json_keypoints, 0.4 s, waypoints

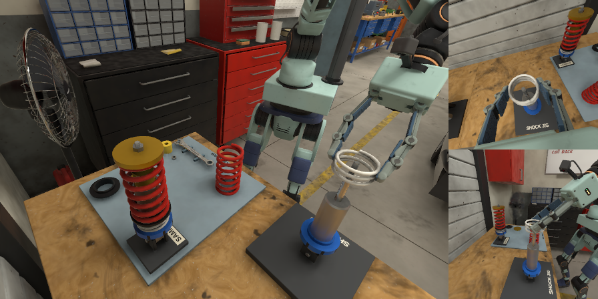R 600 238 316, 70 -20 -69, -29 -96 -1, 70. Base. Camera 993 166 552, -73 -35 -59, -47 88 5
{"arm": {"points": [516.8, 262.2, 399.1, 613.2, 280.6, 316.8, 587.4, 194.9, 316.1]}, "base": [0.0, 0.0, 0.000]}

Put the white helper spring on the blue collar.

{"arm": {"points": [518.2, 262.3, 263.4, 613.9, 276.8, 182.0, 591.5, 199.9, 181.3]}}
